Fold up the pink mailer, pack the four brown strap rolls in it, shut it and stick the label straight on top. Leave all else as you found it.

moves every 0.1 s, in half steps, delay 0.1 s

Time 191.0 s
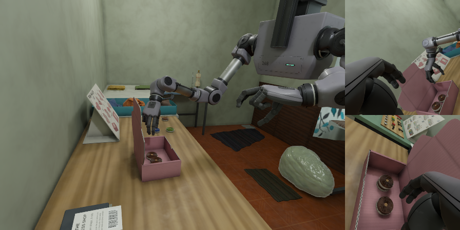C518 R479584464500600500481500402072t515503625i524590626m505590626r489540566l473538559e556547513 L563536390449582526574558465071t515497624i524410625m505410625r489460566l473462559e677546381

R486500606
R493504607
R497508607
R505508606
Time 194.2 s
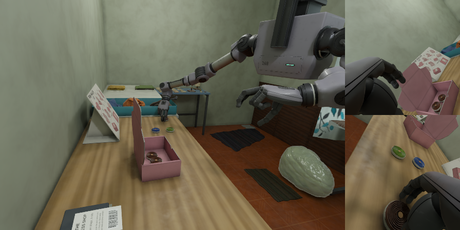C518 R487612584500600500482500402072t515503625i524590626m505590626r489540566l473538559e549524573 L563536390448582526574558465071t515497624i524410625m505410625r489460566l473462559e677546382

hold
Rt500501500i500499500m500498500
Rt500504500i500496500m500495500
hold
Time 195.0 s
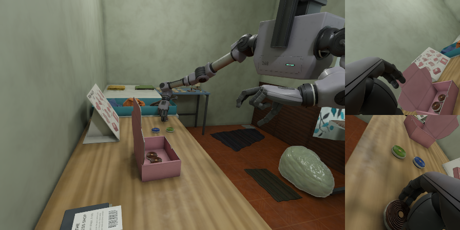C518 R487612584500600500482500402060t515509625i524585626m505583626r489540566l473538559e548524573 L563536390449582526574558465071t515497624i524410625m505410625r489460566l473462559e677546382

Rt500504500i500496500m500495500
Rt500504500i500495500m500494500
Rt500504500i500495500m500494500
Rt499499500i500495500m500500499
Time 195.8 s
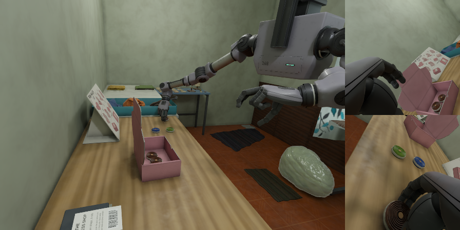C518 R487612584500600500482500402050t515512624i523578625m505577625r489540565l473538558e548524573 L563536390449582526574558465071t515497624i524410625m505410625r489460566l473462559e677546382

R497474504r500500497
R499448503t502523496i499488498m500487497r500500497l500500498
R503436501l500500498
R499428483r500500497l500500498
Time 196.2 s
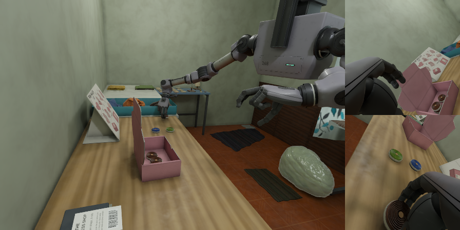C518 R487605585500600501482501402048t515513624i523578625m505576625r489540561l473538556e554523580 L563536390449582526574558465071t515497624i524410625m505410625r489460566l473462559e677546381

R494422459r500501497l500501498
R492436431
R490462408r500501497l500501498
R487484396
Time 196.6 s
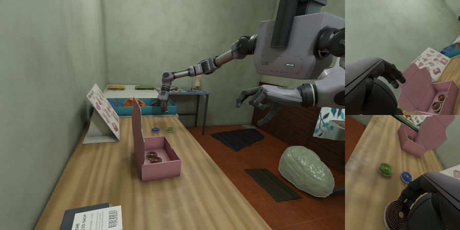C518 R485591571500600501482501402048t515513624i523577625m505576625r488541558l473539553e561511593 L563536390449582526574558465071t515497624i524410625m505410625r489460566l473462559e677546382

R486490394
R484492395r500501499l500501499
R484492395
R485492397
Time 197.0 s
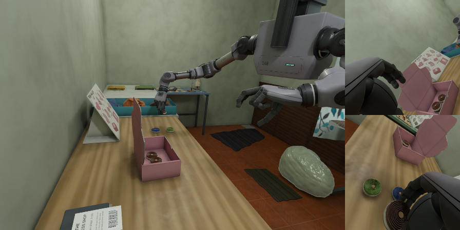C518 R483589552500600501482501402048t515513624i523577625m505576625r488542556l472540552e561518589 L563536390449582526574558465071t515497624i524410625m505410625r489460566l473462559e677546382

R487492396
R486492394
R487492396
R485492397
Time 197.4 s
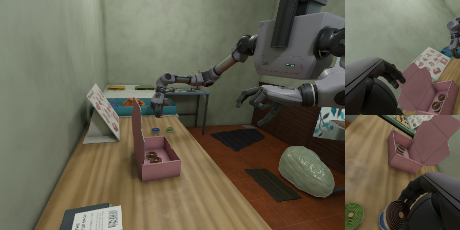C518 R480587529500600500482500402048t515513624i523577625m505576625r488542556l472540551e559531577 L563536390449582526574558465071t515497624i524410625m505410625r489460566l473462559e677546382

R485492397
R487492396
R488492393
R488492395
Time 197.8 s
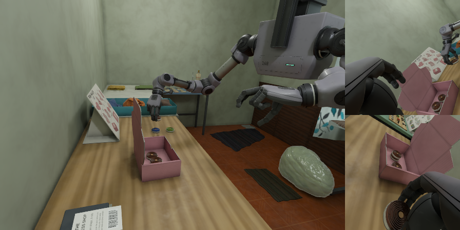C518 R477586507500600500482500402048t515513624i523577625m505576625r488542556l472540551e556542557 L563536390449582526574558465071t515497624i524410625m505410625r489460566l473462559e677546382

R488492395
R492496393
R498500393
R505502394
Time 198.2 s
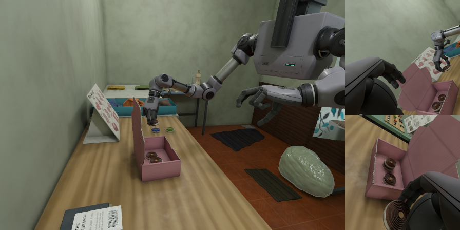C518 R475584485500600500482500402048t515513624i523577625m505576625r488542556l472540551e553546534 L563536390448582526574558465071t515497624i524410625m505410625r489460566l473462559e677546382

R510504394
R512506393
R511506396
R512504397
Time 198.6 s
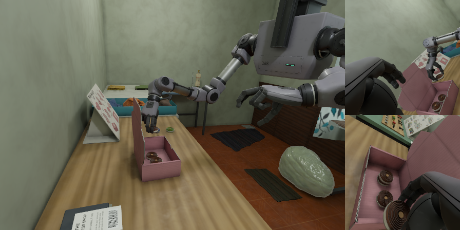C518 R477586462500600500482500402048t515513624i523577625m505576625r488542556l472540551e554546514 L563536390449582526574558465071t515497624i524410625m505410625r489460566l473462559e677546382

R512504397
R508504428
R504502467
hold
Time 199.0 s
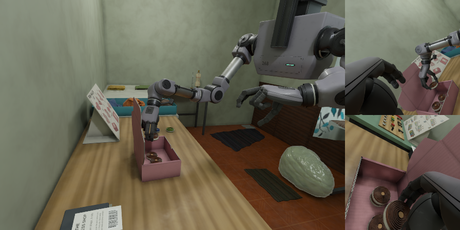C518 R479586444500600500482500402048t515513624i523577625m505576625r488542556l472540551e555542498 L563536390448582526574558465071t515497624i524410625m505410625r489460566l473462559e677546382

hold
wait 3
R499500503
hold
hold
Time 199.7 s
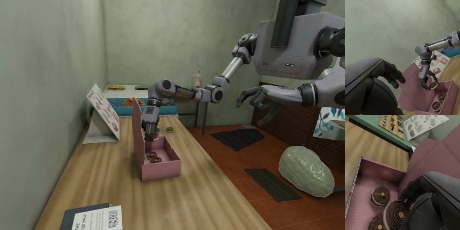C518 R479586444500600500482500402048t515513624i523577625m505576625r488542556l472540551e555542497 L563536390449582526574558465071t515497624i524410625m505410625r489460566l473462559e677546382

hold
R500538500
R499574498
R502584499
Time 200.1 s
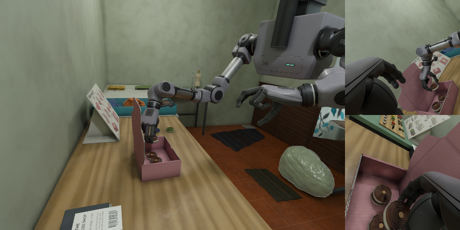C518 R479592445500600500482500402048t515513624i523577625m505576625r488542556l472540551e555542498 L563536390448582526574558465071t515497624i524410625m505410625r489460566l473462559e677546382

R500570500
R500552500
R500536500
R499518498
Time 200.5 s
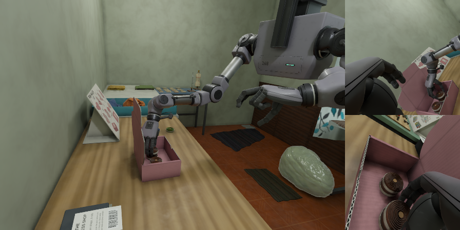C518 R479605445500600500482500402048t515513624i523577625m505576625r488542556l472540551e554541497 L563536390449582526574558465071t515497624i524410625m505410625r489460566l473462559e677546382

R500506500
hold
hold
hold
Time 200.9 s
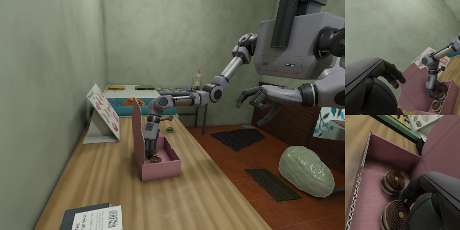C518 R479607445500600500482500402048t515513624i523577625m505576625r488542556l472540551e553541497 L563536390449582526574558465071t515497624i524410625m505410625r489460566l473462559e677546382

hold
hold
R499500498
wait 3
Rt502517497i499492499m500491498r500501500
R500498500t501506500i500497500m500497500r500501500
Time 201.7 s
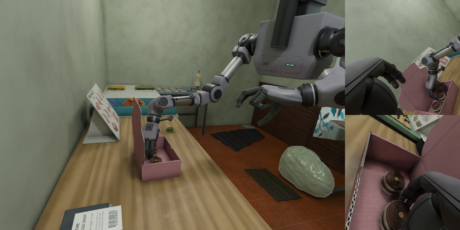C518 R479607444500600500482500402048t515513624i523578625m505576625r488542556l472540551e553541497 L563536390449582526574558465071t515497624i524410625m505410625r489460566l473462559e677546382

Rt500499500i500501500m500501500r500499500
Rr500499500
Ri500501500m500501500
Rt500499500i500501500m500501500
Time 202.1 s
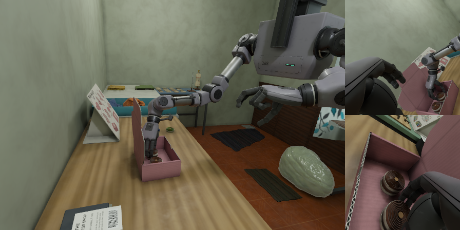C518 R479607444500600500482500402052t515511624i523579625m505578626r488542556l472540551e553541497 L563536390449582526574558465071t515497624i524410625m505410625r489460566l473462559e677546382

Rt500498500i500503500m500503500
Rt500494500i501507500m500509500r500499503l500499502
Rt500492500i501509500m500511500r500499505l500499504
Ri501508500r500499507l500499504
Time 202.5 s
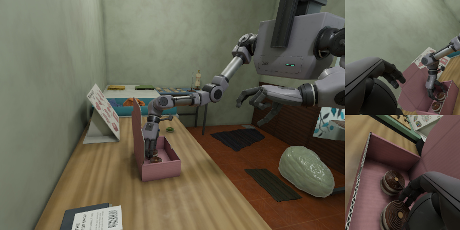C518 R479607444500600500482500402061t515508625i524584625m505584626r488541557l472539552e553541497 L563536390449582526574558465071t515497624i524410625m505410625r489460566l473462559e677546382

Rt500497500r500499506l500499505
Rr500499505l500499504
Rl500499503
hold
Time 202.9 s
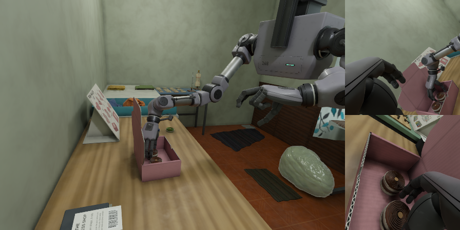C518 R479607444500600500482500402072t515503625i524590625m505590626r489540565l473538558e553541497 L563536390449582526574558465071t515497624i524410625m505410625r489460566l473462559e677546382

R500492500l500500501
R500454500
R501414502
R500400518
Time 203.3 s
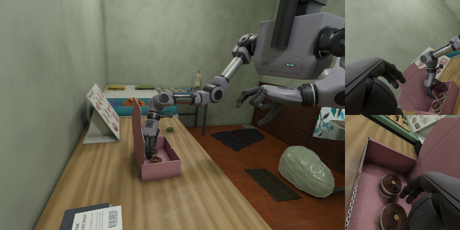C518 R479600444500600500482500402072t515503625i524590625m505590626r489540566l473538559e554542497 L563536390449582526574558465071t515497624i524410625m505410625r489460566l473462559e677546382

R499408540
R498440572
R496468595499498498500
R496488610499496498500
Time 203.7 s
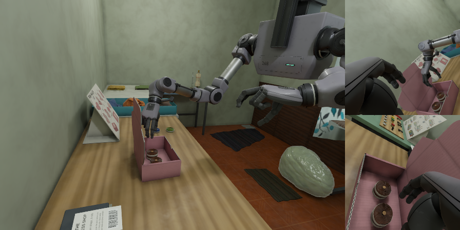C518 R479584455500600500482500402072t515503625i524590625m505590626r489540566l473538559e555545503 L563536390449582526574558465071t515497624i524410625m505410625r489460566l473462559e677546381

R497490612
R496492610502496499500
R497492601
R497494565
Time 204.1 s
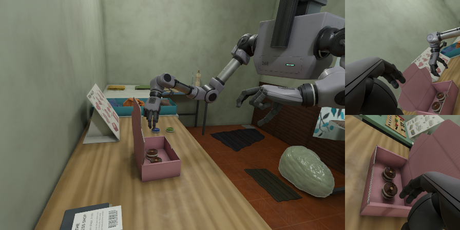C518 R478582478500600500485500401072t515503625i524590625m505590626r489540566l473538559e554548524 L563536390449582526574558465071t515497624i524410625m505410625r489460566l473462559e677546381

R500498524
hold
hold
hold
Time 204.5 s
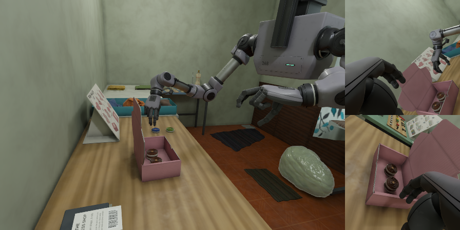C518 R478581483500600500485500401072t515503625i524590625m505590626r489540566l473538559e554547532 L563536390449582526574558465071t515497624i524410625m505410625r489460566l473462559e677546382

Rt516507501i501509499m500504500r500500502
Rt544533494i503525493m500516500r500499515l500499506
Rt555559478i504540483m500540494r499525547l499507528
Rt538576460i504537480m500549485r494576548l492543544
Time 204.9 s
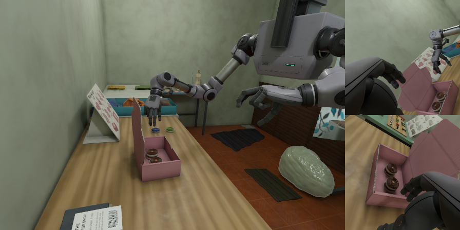C518 R478581484500600501485501401065t558530620i527614619m505608626r489540585l473537569e554547532 L563536390449582526574558465071t515497624i524410625m505410625r489460566l473462559e677546382

Rt499572455i503524484m500539482r492598520l484579523
Rt485546470i501511490m500520486r492582485l485572502
Ri501506494m500510491r496539477l491541485
Rt495505497i501505494m500507493
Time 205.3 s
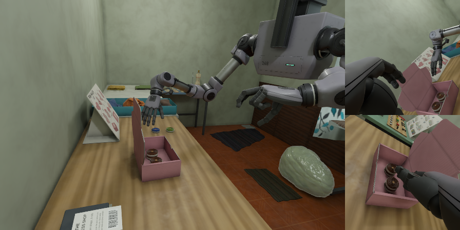C518 R478581483500600501485501401028t563599577i530638603m505647608r481638605l458612595e554547532 L563536390449582526574558465071t515497624i524410625m505410625r489460566l473462559e677546382

Rt494504498l498507493
Ri500502497m500503497 Lt516491502i501491499m500496501r500501501
Rl499504496 Lt545467494i503475493m500483501r500500518l500501507
Ri500501499 Lt556441478i504459482m500460494r499477546l499493528
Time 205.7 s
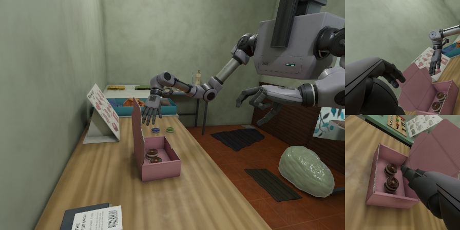C518 R478581483500600501485501401029t557604574i530642597m505653602r480644598l456622586e554547532 L563536390449582526574558465071t524493625i525405625m505408626r489460567l473462559e677546382

Lt537424459i504462479m500451485r494426548l492458544
Rt501499500 Lt499428455i503473480m500461482r491399514l484422523
Lt484455470r492419486l484423497
Rt500500501 Li501493493m500490491
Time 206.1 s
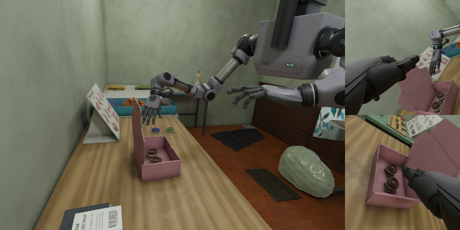C518 R478581484500600501485501401029t556604574i530643597m505653602r480644598l456622585e554547532 L563536390449582526574558465035t570409581i530361602m505356611r482377615l462406603e677546382

Lt491494497m500493492r499489490l497487491
R499494503497498499500 L500502500502498499500t495497499l499497496
R502464510488488499500 L496512497511492499500r500498498
R505428520477480498500 L494524496522486499500
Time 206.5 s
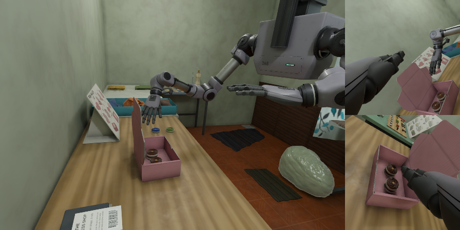C518 R478580484501600499486499401029t556604575i530643597m505653602r480644598l456622585e553547532 L563536390448582526575558467030t557397575i530356597m505347602r480356598l456379587e677546382

R507410525471476496500 L492532497528482498500
R508408523471474496500 L491532495530480499500
R509406520470472497500 L491532495530478499500
R512410512469472495500 L491532495528480498500
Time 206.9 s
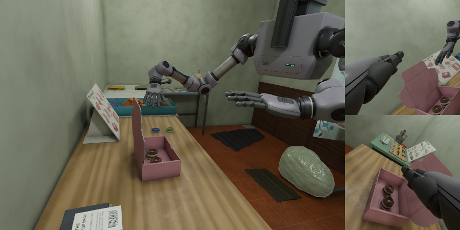C518 R480562487504598480504480402029t556604575i530643597m505653602r480644598l456622585e548540546 L561542390445576536578562489029t556396575i530356597m505347602r480355597l456378585e679549388

R523416493471474494500 L491532495528480498500
R537426470471474494500 L492532493528480498500
R549452444476478496500 L493532494528480498500
R556478421483486497500 L494532496528480498500
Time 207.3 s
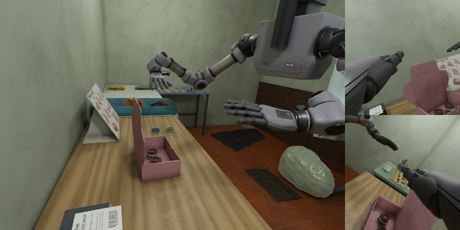C518 R486545484513592462521460411029t556604575i530643597m505653602r480644598l456622585e543533553 L559549389440568542579560514029t556396575i530356597m505347602r480355597l456378585e680553397

R561494408488490497500 L494530496528480498500
R561500405490492498500 L494532496528480498500
R559502408490492498500 L492530497528480498500
R558504407490492498500 L491530495528480498500
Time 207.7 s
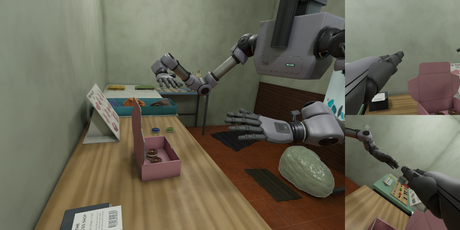C518 R501544462518587455528451417029t556604575i530643597m505653602r480644598l456622585e549543538 L557556388434558547575553540029t556396575i530356597m505347602r480355597l456378585e679558410

R558504407493492499500 L493532494528480498500
R560504406491492500500 L494532496528480498500
R559504408490492498500 L492530497528480498500
R555504415492492497500 L493530499526482499500
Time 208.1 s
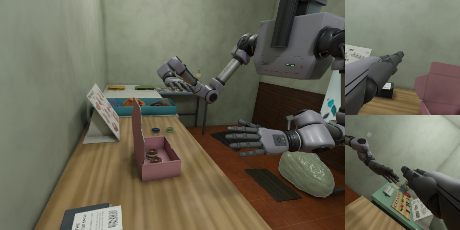C518 R512544444521585451531447421029t556604575i530643597m505653602r480644598l456622585e555548523 L556561387428550548569543558029t556396575i530356597m505347602r480355597l456378585e677559417

R535500444 L495520498517488499500
R512500479 L499506498506496499500
L498500501
R498500501498500501500
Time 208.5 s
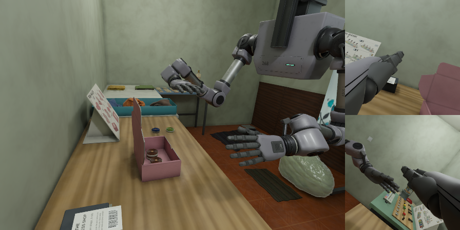C518 R518545435523583449533444424029t556604575i530643597m505653602r480644598l456622585e561550510 L554564387425546548565536567029t556396575i530356597m505347602r480355597l456378585e675560423

hold
hold
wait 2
L500498500
L498498501
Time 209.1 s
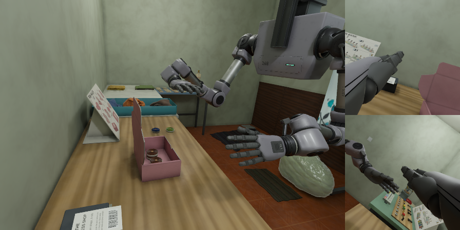C518 R518545435523583449533444424029t556604575i530643597m505653602r480644598l456622585e561550511 L554564387425546548565536567029t556396575i530356597m505347602r480355597l456378585e675560423

hold
hold
hold
B504499498
B514496492
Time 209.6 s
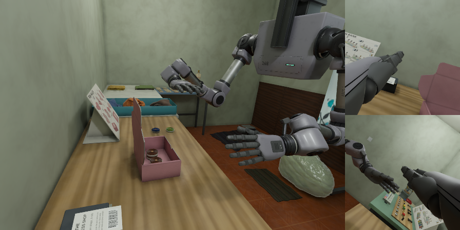C518 R518545435523583449533444424029t556604575i530643597m505653602r480644598l456622585e561550511 L554564387425546548565536567029t556396575i530356597m505347602r480355597l456378585e675560423

L497498499 B528492484
B542488475
B551485469
B556484467
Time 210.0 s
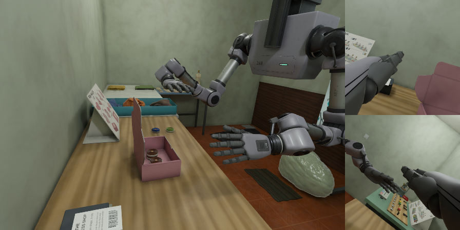C518 R502545438520583447529444423029t556604575i530643597m505653602r480644598l456622585e547550512 L536564389428546552569536563029t556396575i530356597m505347602r480355597l456378585e655560417

B557484467
B553485469
B544487473
B533490480
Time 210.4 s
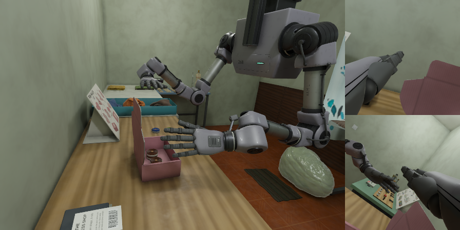C518 R477544445515583446522444420029t556604575i530643597m505653602r480644598l456622585e531550514 L507564393433546558574536557029t556396575i530356597m505347602r480355597l456378585e632560412

R504502500 B519495489
hold
hold
hold
